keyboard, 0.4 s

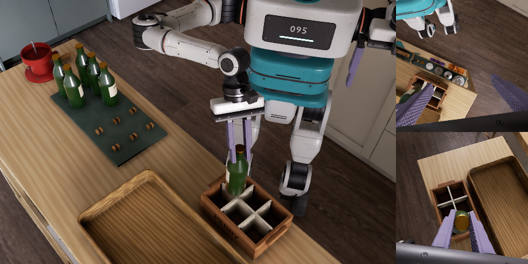R 112 873 675, 9 91 -41, -97 0 -23, 28. L 438 680 743, 0 100 0, 97 0 -24, 128. Base. Camera 1140, 0 75 66, 100 0 0

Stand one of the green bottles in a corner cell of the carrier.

R> d76 f2 s51 q11 x28
